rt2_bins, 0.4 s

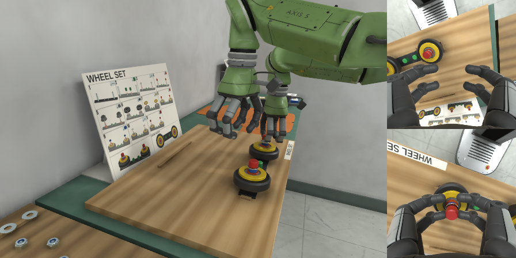R 313 -213 86, 0 0 -100, -33 94 0, 18, tips 18 -17 131, 18 17 131, -18 18 130, -18 -17 131. L 370 62 187, 0 0 -100, 35 94 0, 45, tips 18 31 131, 18 -31 131, -18 -31 131, -18 31 131. Base. Camera 246 611 387, 36 -87 -33, -92 -39 4

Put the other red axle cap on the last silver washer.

0 128 128 126 128 128 128 219 128 128 128 128 128 128 128 128 128 128 129 128 128 128 128 128 128 128 164 128 128 128 128 128 128 128 128 128 128 128 128 128 128 128
